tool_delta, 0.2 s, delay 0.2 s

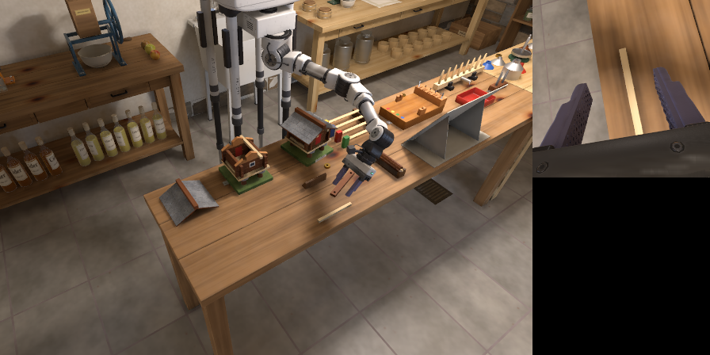R 278 917 907, -55 75 -35, -53 1 85, 60. Base. Camera 1873, 0 69 72, 100 0 0

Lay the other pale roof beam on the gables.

R487499563501500499467 B500500500
